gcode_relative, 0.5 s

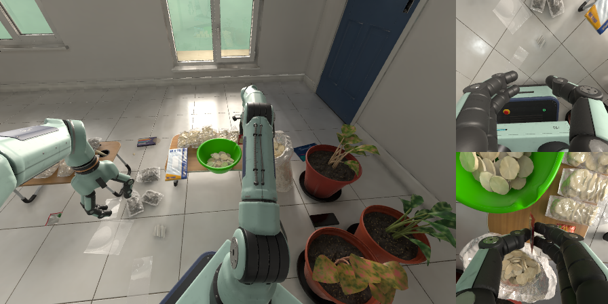R 508 -804 392, 6 0 -100, 74 -68 4, 0, tips 0 -12 176, 15 11 178, -15 11 177. L 528 -70 551, 0 0 -100, 0 -100 0, 52, tips 0 38 177, 15 -37 178, -15 -37 178. Camera 23 -63 1098, 46 -55 -69, -77 -64 0

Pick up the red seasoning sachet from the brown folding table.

T1 G91 G1 X-14.7 Y36.5 Z49.9 A0.9 B-13.4 C5.4 S0.0
T2 G91 G1 X0.0 Y0.0 Z0.0 A0.0 B0.0 C0.0 S19.8
T2 M100 (thumb) 0.0 -17.0 -2.9
T2 M100 (index) 0.0 14.2 -1.9
T2 M100 (middle) 0.0 14.2 -1.9
